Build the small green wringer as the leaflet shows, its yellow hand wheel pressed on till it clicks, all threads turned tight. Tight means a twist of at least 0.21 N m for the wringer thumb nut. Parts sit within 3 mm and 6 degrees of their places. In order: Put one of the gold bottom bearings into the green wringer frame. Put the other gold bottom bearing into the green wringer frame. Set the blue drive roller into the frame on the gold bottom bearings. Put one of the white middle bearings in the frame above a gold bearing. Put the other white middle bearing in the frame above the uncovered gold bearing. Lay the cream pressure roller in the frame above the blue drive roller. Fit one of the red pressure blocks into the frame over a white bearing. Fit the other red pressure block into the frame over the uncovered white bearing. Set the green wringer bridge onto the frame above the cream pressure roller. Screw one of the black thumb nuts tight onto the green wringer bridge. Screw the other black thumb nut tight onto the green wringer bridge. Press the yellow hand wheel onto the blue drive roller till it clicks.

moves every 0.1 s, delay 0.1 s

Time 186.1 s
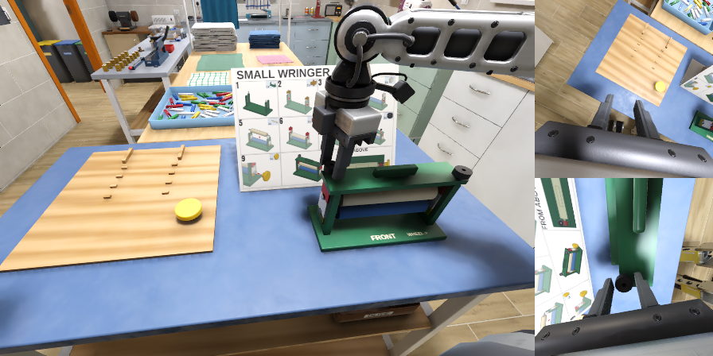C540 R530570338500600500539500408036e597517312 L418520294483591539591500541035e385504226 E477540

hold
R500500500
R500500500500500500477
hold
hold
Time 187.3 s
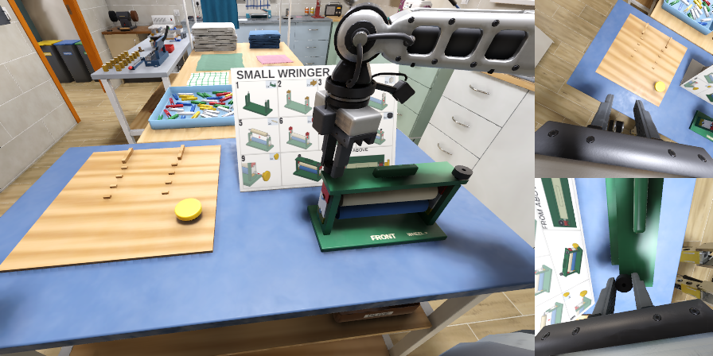C540 R530570338500600500527500404027e597517312 L418520294483591539591500541035e385504226 E477540

R500500500500551500500e499495499
R500500500500552500500
R500500500500553500500
R500500500500553500500
R500500500500552500500e498494499
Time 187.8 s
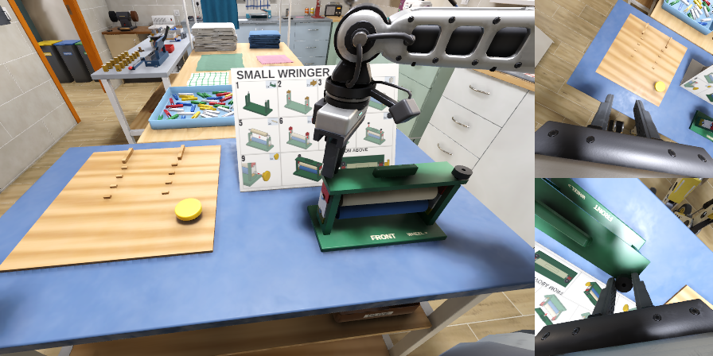C540 R530570338500600500438500421027e597515311 L418520294483591539591500541035e385504226 E477540

R501500501500552500500
R501500501500553499500
R501500501500551499500
R501500501500544499500
R501500501500536499500e499495499
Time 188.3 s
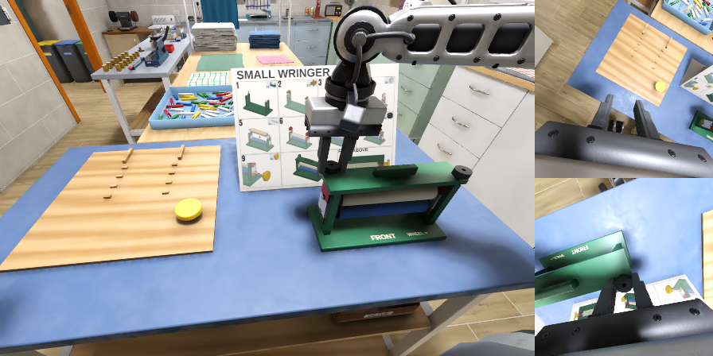C540 R529570338500600500400500503027e596514311 L418520294483591539591500541035e385504226 E477540

R501500501500532499500
R501500501500531499500
R502500501500531499500
R502500501500531499500
R502500501500532499500e499495499
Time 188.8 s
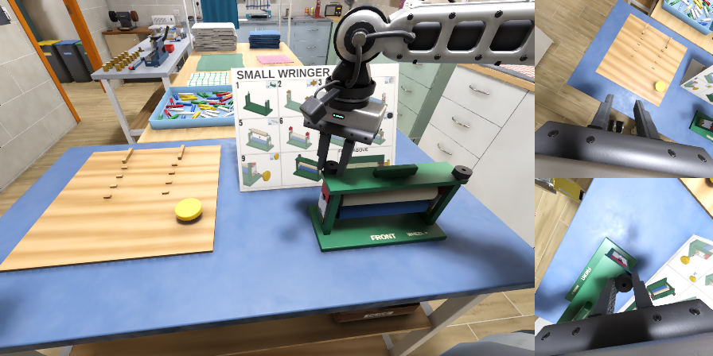C540 R529570338500600500418500557027e596512311 L418520294483591539591500541035e385504226 E477540

R502500501500530499500
R501500500500520499500
hold
hold
hold
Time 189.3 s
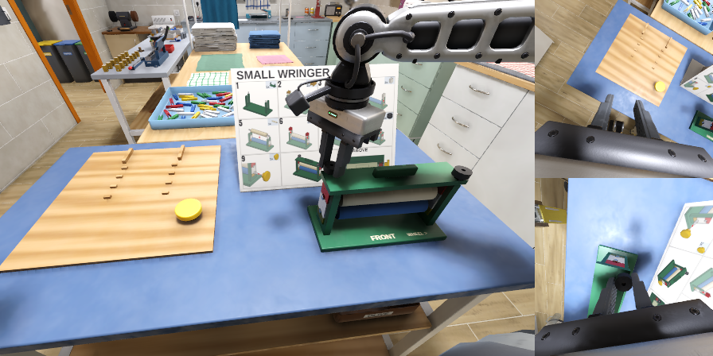C540 R530570338501600500442500581026e596511310 L418520294483591539591500541035e385504226 E477540

R501500499500509500500
R501500499500517500500
R501500500500520500500
R501500500500520500500
R501500500500514500500
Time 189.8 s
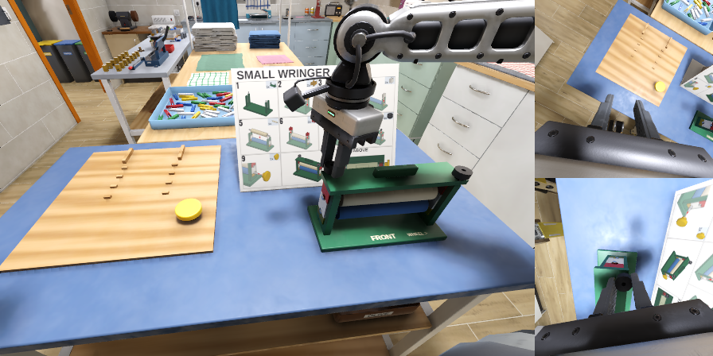C540 R530570338500600500461500592025e596511310 L418520294483591539591500541035e385504226 E477540

hold
hold
R500500500500502500510
hold
hold
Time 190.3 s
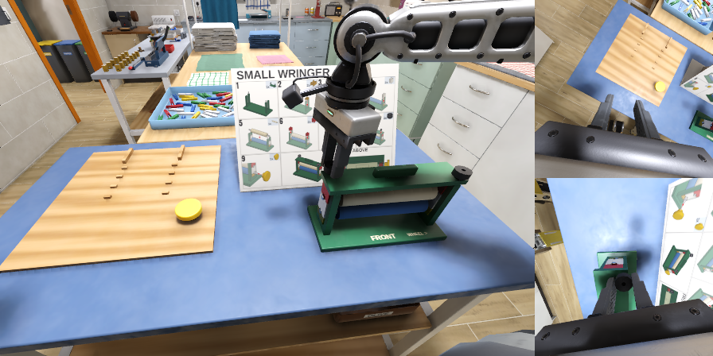C540 R530570338500600500468500595035e596511310 L418520294483591539591500541035e385504226 E477540

hold
hold
hold
R500487500
R498475500499500503510
R487470500495499515500
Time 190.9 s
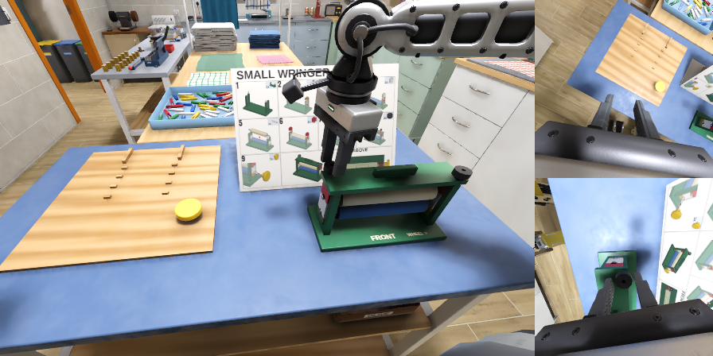C540 R530567338500600500469500595038e596510310 L418520294483591539591500541035e385504226 E477540

R475473500491497528505e513509492
R468481500488497535500
R464488501487497537505
R461494502487497538500
R457498502487497537508
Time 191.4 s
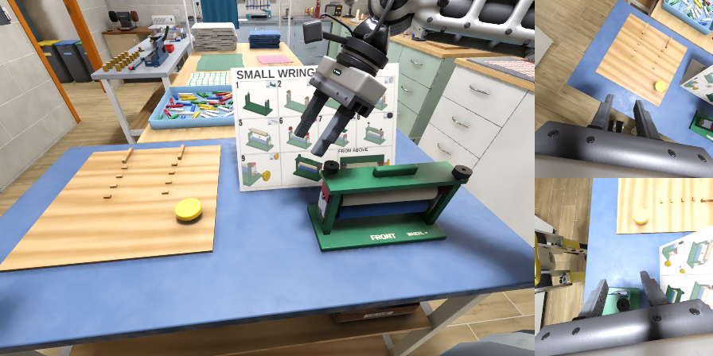C540 R515556338449584480464501593055e601516308 L418520294483591539591500541035e385504226 E477540

R451503503487497535500
R444509504488496531507
R441518505492496520500
R441526505497496507506e453508532
R443534504503495493500e443495530
